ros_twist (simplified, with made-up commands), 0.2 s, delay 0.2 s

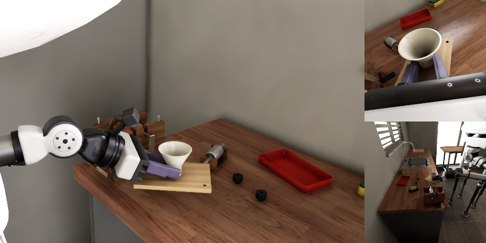R 696 -55 900, 54 -73 -42, -81 -59 -2, 30. Base. Camera 102 -248 1261, 89 26 -38, 30 -95 5

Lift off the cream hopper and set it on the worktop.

twist: {linear: {x: 0.003, y: -0.012, z: -0.111}, angular: {x: -0.01, y: 0.01, z: -0.08}}
gripper: {position: 0.000}
cmd_vel: {linear: {x: 0.000, y: 0.000}, angular: {z: 0.00}}
